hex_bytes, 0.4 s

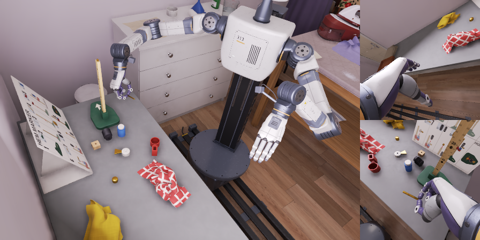R -166 902 1042, 49 87 -5, -60 30 -74, 0, tips 18 36 106, 20 52 108, 6 44 64, -10 42 57, -22 41 52. L 370 747 644, 0 100 0, 54 0 84, 96, tips 15 12 123, 21 -106 124, 4 -106 125, -13 -107 122, -28 -104 102. Base. Camera 991, 7 70 71, 99 -10 0

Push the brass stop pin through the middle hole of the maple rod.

8678367338529D6B11FF1800800800800800800800800800800800800800800800800800800800800800000800800800800800800800800800800800800800800800800800800
